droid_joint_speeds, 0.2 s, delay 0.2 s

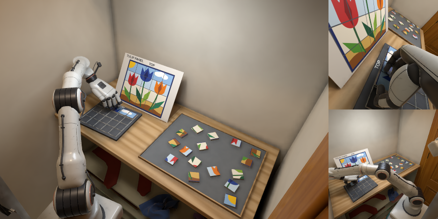R joints -34 42 61 -72 120 95, 654 244 26, 12 -1 -99, -12 -99 0, 26, tips 23 33 155, 24 100 157, 9 62 105, -14 57 93, -30 56 84. Torso joints 357. Base. Camera -213 -435 858, 73 28 -62, 39 -92 4

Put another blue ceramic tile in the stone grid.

[0.00, 0.00, 0.00, 0.00, 0.00, -0.01, 0.80, 0.000, 0.000, 0.000, 0.000, 0.000, 0.000, 0.000, 0.000, 0.000, 0.000, 0.000, 0.000, 0.000, 0.000, 0.000, 0.000, 0.000, 0.000, 0.00]
